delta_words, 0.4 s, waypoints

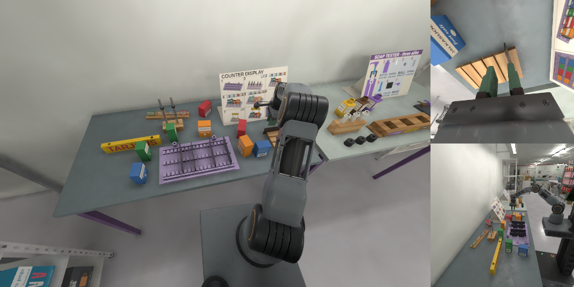R 305 590 606, -1 100 0, -3 0 100, 22. Base. Camera 709, 0 79 61, 100 0 0

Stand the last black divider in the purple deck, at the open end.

R right 59 down 28 away 24 ccw 9
